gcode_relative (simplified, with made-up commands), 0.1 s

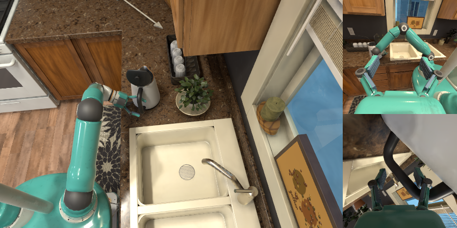R 481 -441 1020, -21 -84 -50, 64 -50 58, 69. L 391 92 1319, -16 -99 -7, -99 16 1, 96. Camera -155 -554 2009, 51 -3 -86, -10 -99 -2

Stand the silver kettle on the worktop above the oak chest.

T1 G91 G1 X2.4 Y12.0 Z5.4
